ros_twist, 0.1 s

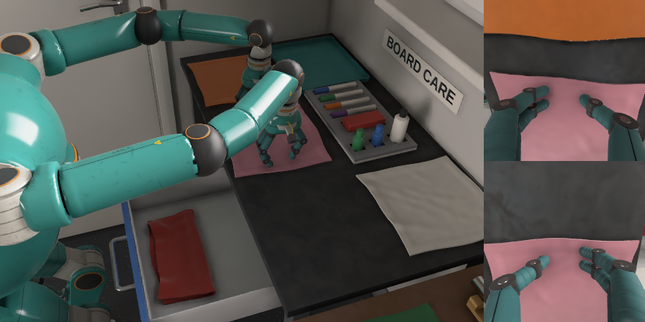R 649 -20 826, -1 0 -100, -100 3 1, 44, tips 0 -32 145, 12 30 147, -12 30 147. L 655 176 826, -1 0 -100, 100 -3 -1, 45, tips 0 31 146, 12 -31 147, -12 -31 147. Base. Camera 305 -833 1622, 21 70 -68, 96 -29 -1

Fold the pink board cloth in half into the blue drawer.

right_twist: {linear: {x: 0.001, y: 0.000, z: -0.010}, angular: {x: 0.00, y: 0.00, z: 0.00}}
right_gripper: {position: 0.045}
right_thumb: {thumb_x: 0.000, thumb_y: 0.000, thumb_z: 0.000}
right_index: {index_x: 0.000, index_y: 0.000, index_z: 0.000}
right_middle: {middle_x: 0.000, middle_y: 0.000, middle_z: 0.000}
left_twist: {linear: {x: 0.000, y: 0.000, z: -0.010}, angular: {x: 0.00, y: 0.00, z: 0.00}}
left_gripper: {position: 0.045}
left_thumb: {thumb_x: 0.000, thumb_y: 0.000, thumb_z: 0.000}
left_index: {index_x: 0.000, index_y: 0.000, index_z: 0.000}
left_middle: {middle_x: 0.000, middle_y: 0.000, middle_z: 0.000}
cmd_vel: {linear: {x: 0.000, y: 0.000}, angular: {z: 0.00}}
